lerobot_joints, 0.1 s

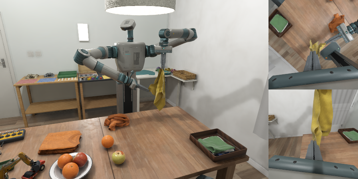R joints 94 38 -127 125 142 5 -58, 473 33 257, 6 88 -47, 98 -15 -16, 2. L joints 117 34 -98 110 113 -90 42, 531 137 462, 0 0 -100, -54 -84 0, 2. Torso joints 783. Base. Camera 1727 -477 712, -91 28 -32, 30 96 0
{"right_j1.pos": 94.4, "right_j2.pos": 37.9, "right_j3.pos": -126.8, "right_j4.pos": 124.9, "right_j5.pos": 142.4, "right_j6.pos": 4.6, "right_j7.pos": -58.2, "right_grip.pos": 1, "left_j1.pos": 116.8, "left_j2.pos": 34.0, "left_j3.pos": -97.9, "left_j4.pos": 110.0, "left_j5.pos": 113.0, "left_j6.pos": -89.6, "left_j7.pos": 41.6, "left_grip.pos": 2, "t1.pos": 782.8, "forward.pos": 0.0, "left.pos": 0.0, "turn_left.pos": 0.0}

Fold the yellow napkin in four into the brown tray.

{"right_j1.pos": 102.7, "right_j2.pos": 36.4, "right_j3.pos": -132.4, "right_j4.pos": 124.4, "right_j5.pos": 141.8, "right_j6.pos": 0.0, "right_j7.pos": -58.4, "right_grip.pos": 0, "left_j1.pos": 117.2, "left_j2.pos": 35.2, "left_j3.pos": -99.4, "left_j4.pos": 111.5, "left_j5.pos": 112.8, "left_j6.pos": -88.4, "left_j7.pos": 51.4, "left_grip.pos": 0, "t1.pos": 782.8, "forward.pos": 0.1, "left.pos": 0.0, "turn_left.pos": 0.0}
